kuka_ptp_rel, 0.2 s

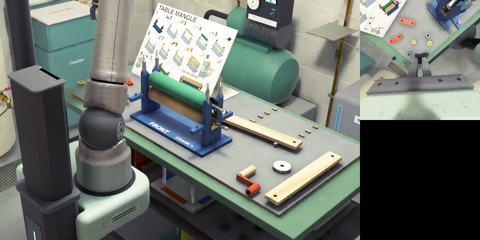R joints -27 24 34 90 -19 68 106, 379 411 244, 9 0 -100, -66 -75 -6, 10. Torso joints 526. Base. Camera -645 -963 904, 62 61 -50, 71 -70 2

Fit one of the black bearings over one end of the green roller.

PTP_REL {A1 6.25, A2 -5.65, A3 1.74, A4 2.91, A5 1.72, A6 0.63, A7 -15.27}
GRIP(0.0)
